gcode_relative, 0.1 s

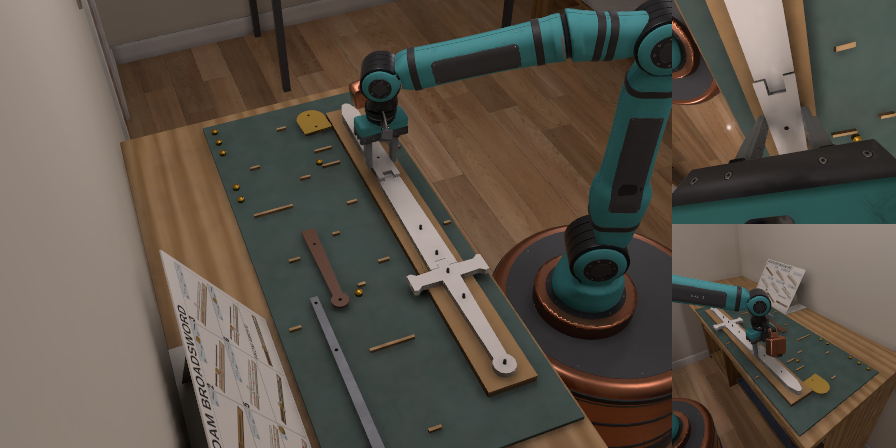R 575 -124 59, 1 -2 -100, 98 19 0, 47. Base. Camera 812 1183 1167, -7 -71 -70, -99 15 -5

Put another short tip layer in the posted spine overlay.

G91 G1 X0.0 Y-0.1 Z-1.7 A0.0 B0.0 C0.0 S37.6
